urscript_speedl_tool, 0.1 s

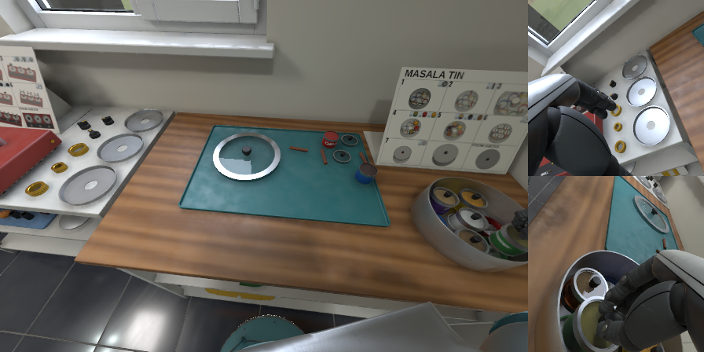R 562 384 161, -3 100 0, -90 -3 43, 6, tips 15 36 124, 25 56 125, 6 57 125. L -465 95 128, 0 100 0, 20 0 -98, 96, tips 15 12 123, 21 -106 124, 4 -106 125. Base. Head -11 50. Camera 493, 0 77 64, 100 0 0

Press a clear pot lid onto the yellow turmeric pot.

speedl(in_tool([-0.001, -0.003, 0.082, 0.00, 0.00, 0.00]), a=5) # right
rq_move(255) # right
set_thumb([0.000, 0.000, 0.000]) # right
set_index([0.000, 0.000, 0.000]) # right
set_middle([0.000, 0.000, 0.000]) # right
speedl(in_tool([0.000, 0.000, 0.000, 0.00, 0.00, 0.00]), a=5) # left
rq_move(0) # left
set_thumb([0.000, 0.000, 0.000]) # left
set_index([0.000, 0.000, 0.000]) # left
set_middle([0.000, 0.000, 0.000]) # left
set_base([0.000, 0.000, 0.00])
set_head([0.00, 0.00])
